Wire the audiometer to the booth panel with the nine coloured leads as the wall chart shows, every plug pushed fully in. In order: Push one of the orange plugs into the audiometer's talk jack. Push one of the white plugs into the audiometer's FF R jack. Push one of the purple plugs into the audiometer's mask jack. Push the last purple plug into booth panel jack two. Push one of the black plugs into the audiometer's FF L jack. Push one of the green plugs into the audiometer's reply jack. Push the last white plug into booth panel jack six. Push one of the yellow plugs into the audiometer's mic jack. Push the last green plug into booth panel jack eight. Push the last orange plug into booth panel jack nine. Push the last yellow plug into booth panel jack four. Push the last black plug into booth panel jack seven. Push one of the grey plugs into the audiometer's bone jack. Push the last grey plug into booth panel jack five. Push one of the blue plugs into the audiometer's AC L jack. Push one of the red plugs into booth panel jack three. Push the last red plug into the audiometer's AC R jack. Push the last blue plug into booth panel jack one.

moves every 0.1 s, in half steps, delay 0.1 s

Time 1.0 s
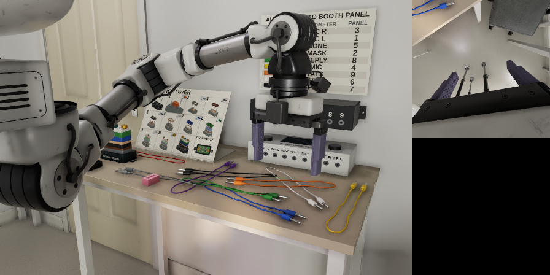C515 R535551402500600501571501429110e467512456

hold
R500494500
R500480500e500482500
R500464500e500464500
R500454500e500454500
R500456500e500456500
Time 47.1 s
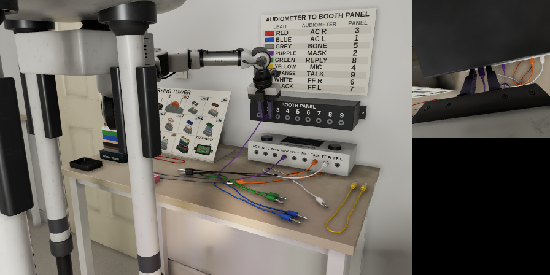C515 R557562569517595527585500447023e457509548

hold
R497490495500500500503
R494480492
R482470483500496500500
R468466474500492500500
R447474467500486500500e454474494
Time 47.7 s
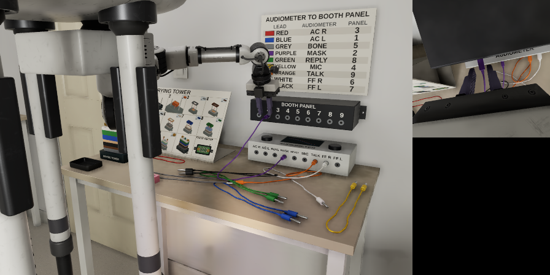C515 R554557567517595528586500449026e456507548

R428486459500480500500e442472490
R413506455498468501500e437496497
R407522454498456501500e441518502
R402542456496442501500e444520501
R397558459496430501500e445508495
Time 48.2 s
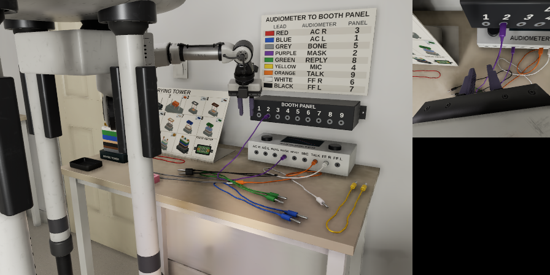C515 R534558555508595531597500475026e441504547

R395566461496424501500e450506492
R394570463496422501500e450512492
R396574465494422500500e448518492
R399574468494422500500e446522491
R405572468496422499500e451526491
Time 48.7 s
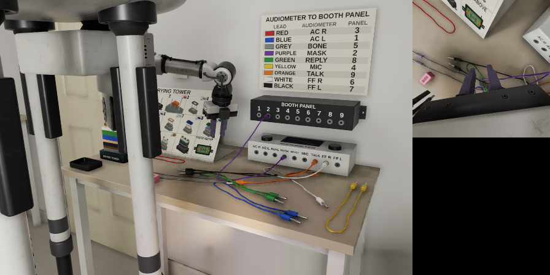C515 R506576545488596526590499543026e426507545

R413566470496424499500e447530490
R426560475496430499500e453528489
R443552480498440499500e461524491
R464538486498458499500e477518494
R481522493500476500500
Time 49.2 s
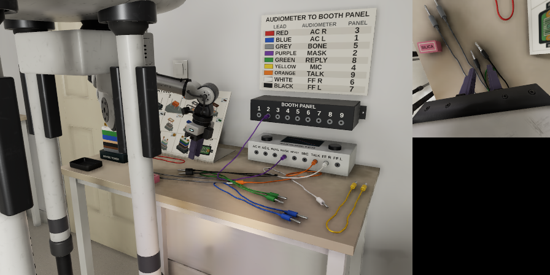C515 R487591538477597513548500588026e414514542

R492510498
R498502499500498500500
R500500500
hold
hold
R498508499
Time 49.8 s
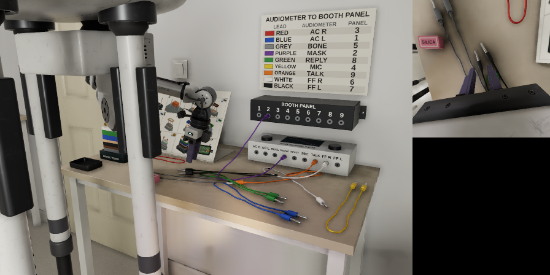C515 R485593537477597511542500591026e412516541

R496520499500502500500
R496534501500504500500
R496542501500504500500
R496544501
R498538499
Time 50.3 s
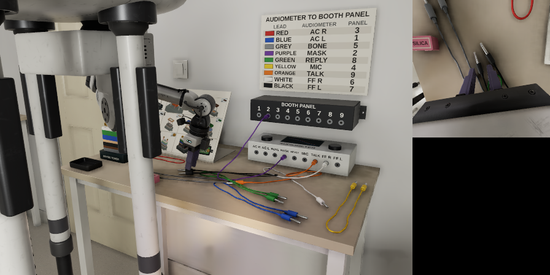C515 R484602537477597511544500590026e412521542

R500526500
R500514500
hold
R500504500
R500504500500500500474
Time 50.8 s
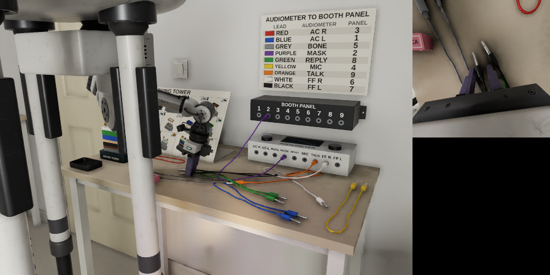C515 R484605537477597511544500590026e412523543

hold
hold
hold
hold
hold
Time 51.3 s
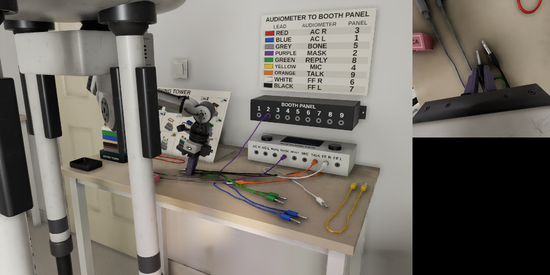C515 R484606537477597511544500590013e412523543

hold
hold
R499492502
R502476501500502500500e499480498
R514456494500506500500e510468501
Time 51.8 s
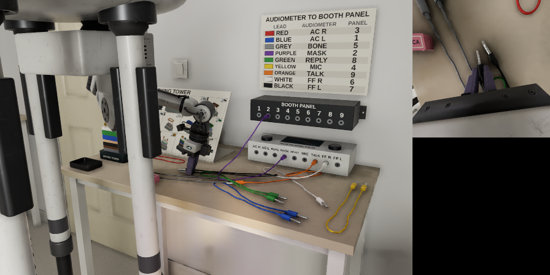C515 R484604537477597511544500590012e412523542

R530438481502512501500
R553434465501524502500
R577436453501534504500
R597446448503542505500e617470528
R607454451503548503500e630470519
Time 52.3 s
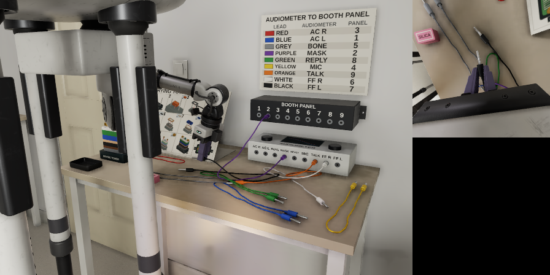C515 R498589529478596517561500579012e424515546

R614462455503552503500
R617468458505554504500
R623476461505556504500
R626482464504558501500e618492485
R627486469504558499500e605492479
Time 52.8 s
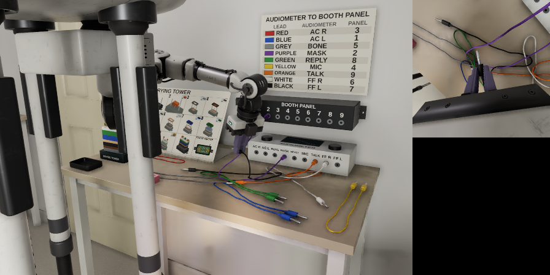C515 R529580519486594530592501540012e459510549

R628492473504556499500e598498475
R630502480502556499500e590508473
R631510484502558499500
R629520490502556499500
R630528496503554497500e568528473
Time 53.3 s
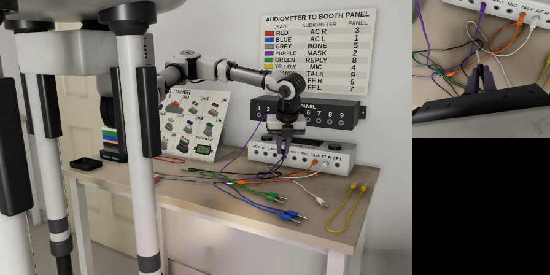C515 R563580513503593535599501489012e485511542

R628536502501548496500e564530470
R623542505501542498500e563536468
R613548510501534498500e559540466
R601550517501526496500
R576546527501516496500
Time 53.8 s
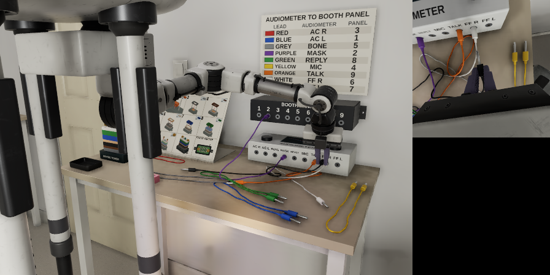C515 R596590514517593532588501452012e504520533

R549540532501508498500
R527526530
R513516522
hold
hold
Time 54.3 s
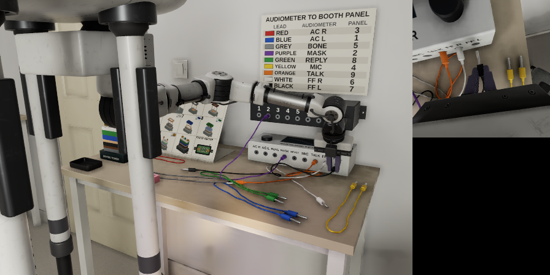C515 R605598520519593531585500447012e510527529

hold
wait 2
R501500502
R505500505
R506500508501500498500
R508500510
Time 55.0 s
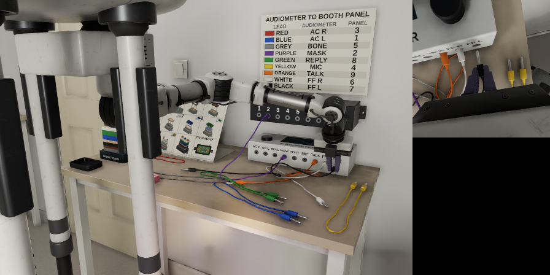C515 R606598521519593531585500447012e510528529

R508500510
R506500508
R506500508
R506500510e503492497
R506500510e501494498
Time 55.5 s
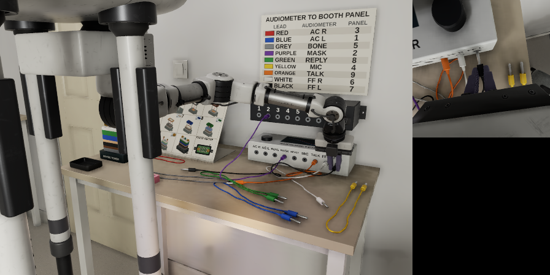C515 R608598523520593532585500447012e511528529

R506500510
R506500510502500501500
R506500510
R507500512
R508500515
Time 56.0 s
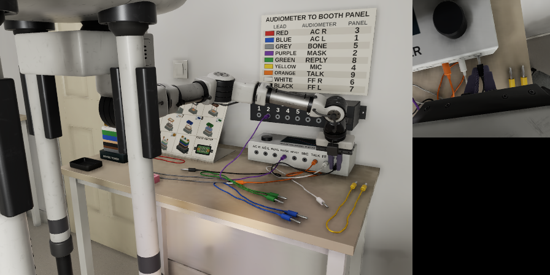C515 R609598525519593532585500447012e511528528

R507500512
R507500512
R508500515
R510500517
R513500520
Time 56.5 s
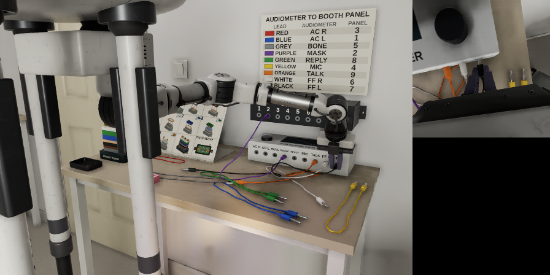C515 R610598527519593531585500447012e512529527

R513500522
R510500517
hold
hold
R503500505502500499511
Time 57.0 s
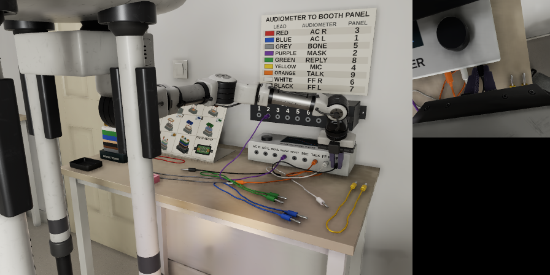C515 R611598529519593531585500447012e513529527

R499500502
hold
R499500502501500498500
hold
hold
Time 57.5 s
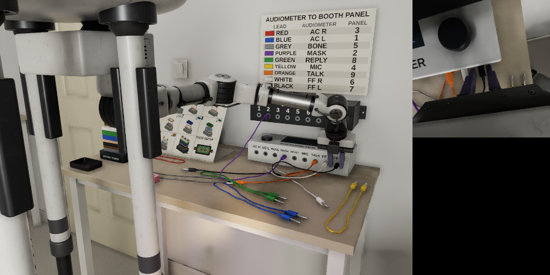C515 R611598529520593532585500447023e512529527

hold
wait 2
R497490495
R492480490
R483470479500502500500e492474508
R472466465500506500500e479466515
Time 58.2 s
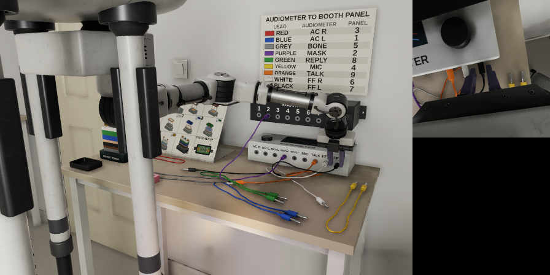C515 R610595528520593532585500447023e512528528

R454472450500516500500
R435486441499530502500
R419494438499550502500e430482549
R409500438498568501500e417486554
R401502437498578501500e407492553
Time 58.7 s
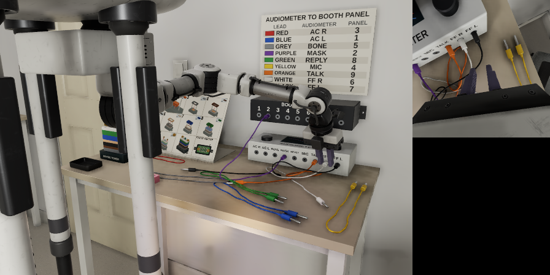C515 R594590513528593525566500425023e501521536

R396504440499582504500e404492546
R393506444499584504500e404498540
R394506448499584502500e406504534
R397504451499584502500e410504527
R405504455499584502500e420508519
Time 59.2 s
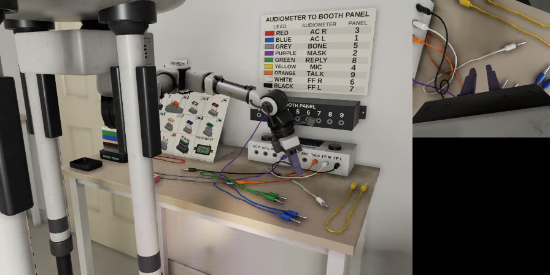C515 R564591496535593497490501401023e471520549

R419508463499576502500e434508513
R435508472499566502500
R457510482499546502500
R478508490499526502500
hold
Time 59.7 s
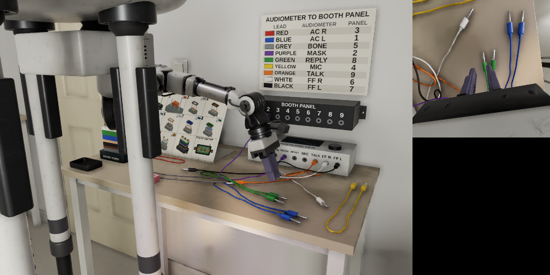C515 R550593490529594481444500417023e460522551

R498502499500504500500
hold
hold
hold
R507510496
R513522491
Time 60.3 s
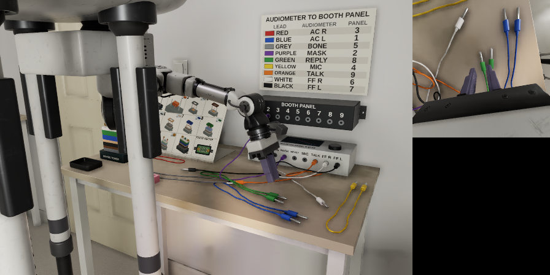C515 R549594489528594480442500419023e459523551

R518536488
R520542487500502500500
R515540490e528520495
R507532496e515510498
R502524499
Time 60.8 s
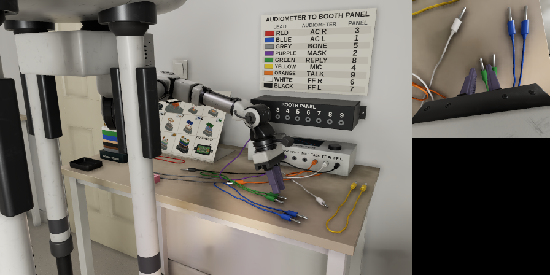C515 R553602487528594479441500419023e466528550

R500516500
R493510504
R485502510
R480500513
R481500516
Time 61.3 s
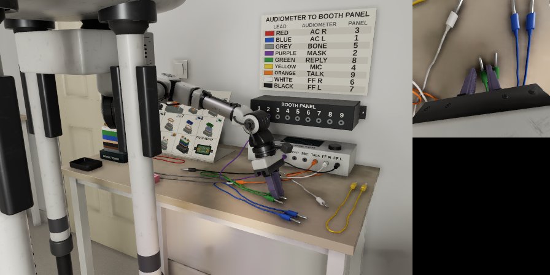C515 R552606487528594479441500419023e465530551

R489500509
hold
hold
R500500500500500500477
hold
hold
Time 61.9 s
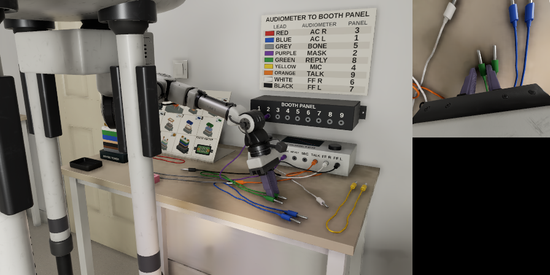C515 R550606489528594480441500419023e461530551

hold
hold
hold
hold
hold
R500488500
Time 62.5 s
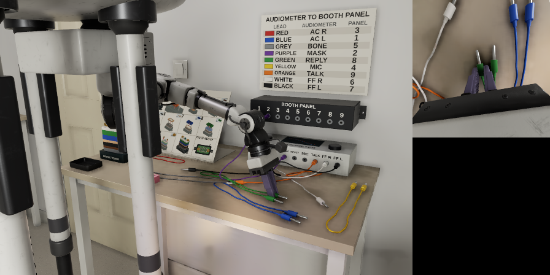C515 R550606489528594479441500419013e461530551

R501472502500498500500
R506450510500490500500
R513432520499478502500e495454496
R528422541499464502500
R543420564500452500500
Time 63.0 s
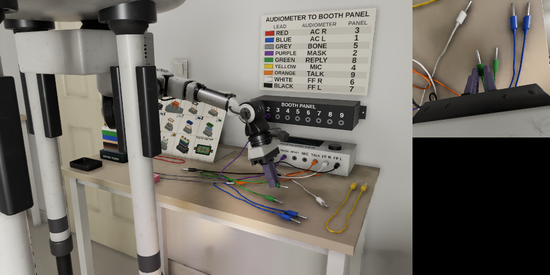C515 R551596491529594482448500415013e460524551

R552424583501444498500e500456494
R556432596500440500500e506458493
R559442603500436500500e517460490
R554456604501430498500e524464488
R547472594501426498500e528468487
